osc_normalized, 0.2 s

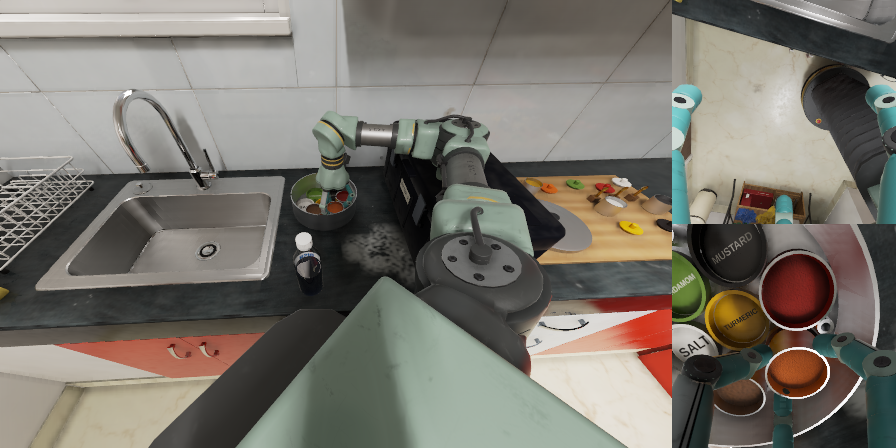R 435 -442 57, 0 0 -100, -97 26 0, 47, tips 0 -20 147, 33 18 147, -33 18 148. L 521 191 436, 0 0 -100, 0 -100 0, 142, tips 0 82 147, 71 -41 147, -71 -41 147. Base. Head -48 48. Camera 79 -61 547, 45 -50 -75, -74 -67 0

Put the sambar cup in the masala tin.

[0.001, 0.000, -0.020, 0.000, 0.000, 0.000, 0.55, 0.000, 0.000, 0.000, 0.000, 0.000, 0.000, 0.000, 0.000, 0.000, 0.000, 0.000, 0.000, 0.000, 0.000, 0.000, -1.00, 0.000, 0.000, 0.000, 0.000, 0.000, 0.000, 0.000, 0.000, 0.000, 0.000, 0.000, 0.000, 0.000, 0.000]
